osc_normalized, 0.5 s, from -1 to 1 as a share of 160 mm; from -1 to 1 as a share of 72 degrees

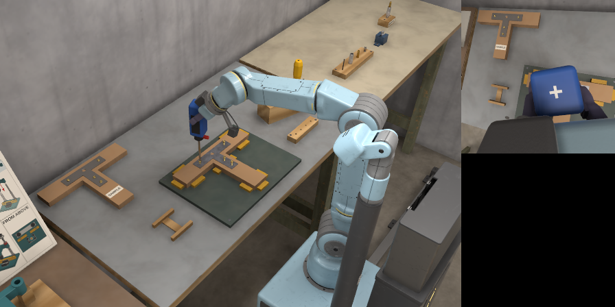R 505 108 205, 62 22 -75, 34 -94 0, 42. Base. Camera -302 950 1107, 47 -58 -66, -77 -63 1

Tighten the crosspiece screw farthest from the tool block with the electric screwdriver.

[0.005, 0.001, -0.014, 0.000, 0.000, 0.000, 0.12, 0.000, 0.000, 0.000]
